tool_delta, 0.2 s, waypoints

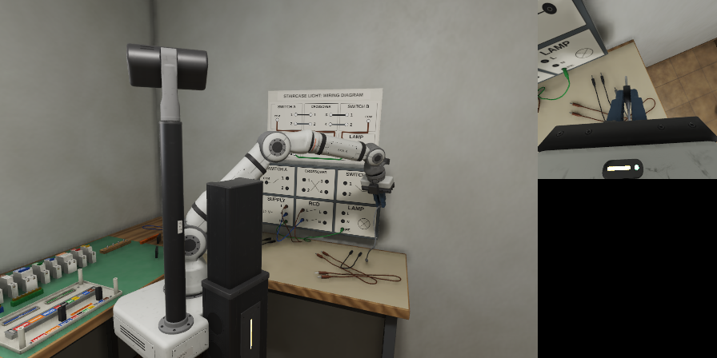R 445 286 1210, 32 89 34, 76 -3 -65, 11. Base. Camera 556, 0 16 99, 100 -2 0

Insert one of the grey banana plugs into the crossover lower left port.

R526486447494505509490 B500500500
